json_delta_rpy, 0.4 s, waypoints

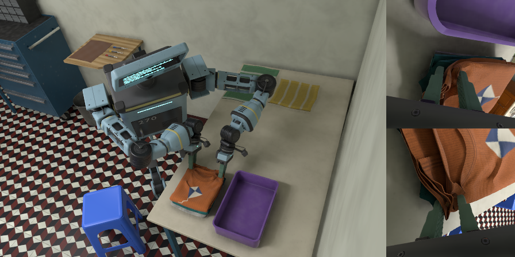R 333 90 850, 43 -30 -85, 62 -58 52, 23. L 442 206 851, 33 -40 -86, 64 -57 51, 23. Base. Camera 1342 -57 2118, -70 13 -70, 31 94 -13

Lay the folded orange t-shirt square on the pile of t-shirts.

{"right": {"position": {"x": -3.2, "y": 3.5, "z": 0.1}, "grip": 0.18}, "left": {"position": {"x": -2.7, "y": 3.3, "z": 0.0}, "rotation": {"roll": -0.1, "pitch": -0.1, "yaw": 0.0}, "grip": 0.17}, "base": {"forward": -0.1, "left": 0.1, "turn_left": 0.0}}
